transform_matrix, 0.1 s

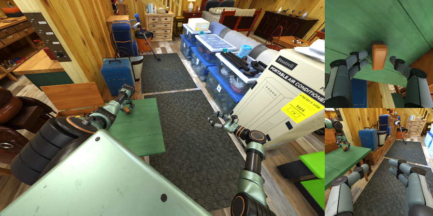R 617 8 199, 33 91 -26, 94 -34 -1, 46, tips 0 -32 145, 12 30 146, -12 31 147. L 417 637 40, -15 25 -96, -96 20 20, 50, tips 0 34 146, 12 -33 146, -12 -33 147. Base. Camera 93 45 760, 54 36 -76, 57 -82 1
right matrix: 0.094 0.940 0.327 0.617 0.242 -0.340 0.909 0.008 0.966 -0.006 -0.260 0.199; gripper: 0.046; thumb: 0.000 -0.032 0.145; index: 0.012 0.030 0.146; middle: -0.012 0.031 0.147
left matrix: -0.238 -0.960 -0.151 0.417 -0.948 0.195 0.252 0.637 -0.212 0.203 -0.956 0.040; gripper: 0.050; thumb: 0.000 0.034 0.146; index: 0.012 -0.033 0.146; middle: -0.012 -0.033 0.147
base: 0.000 0.000 0.000

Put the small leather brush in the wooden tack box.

right matrix: 0.093 0.940 0.327 0.617 0.243 -0.340 0.908 0.009 0.966 -0.004 -0.260 0.199; thumb: 0.000 -0.033 0.145; index: 0.012 0.031 0.147
left matrix: -0.240 -0.959 -0.150 0.418 -0.948 0.198 0.250 0.638 -0.210 0.203 -0.957 0.040; index: 0.012 -0.033 0.147
